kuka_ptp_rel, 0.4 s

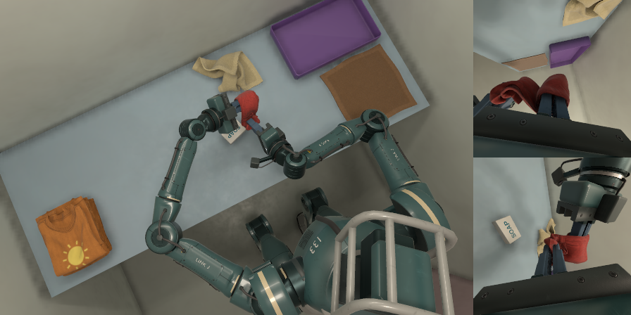R joints 65 15 -74 116 12 -93 -18, 500 39 1003, 85 19 -49, 48 8 87, 5. L joints 86 38 -89 81 141 -43 88, 569 26 1022, 14 -90 -42, 90 -6 43, 4. Torso joints 361. Base. Camera 302 196 2061, 12 -6 -99, -44 -90 0

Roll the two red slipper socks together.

R: PTP_REL {A1 0.45, A2 -0.82, A3 0.65, A4 -1.83, A5 0.25, A6 -0.61, A7 0.29}
R: GRIP(0.0)
L: PTP_REL {A1 -1.20, A2 -0.50, A3 2.31, A4 -1.07, A5 -0.97, A6 -2.05, A7 14.60}
L: GRIP(0.0)
SET_torso({t1 -1.9})
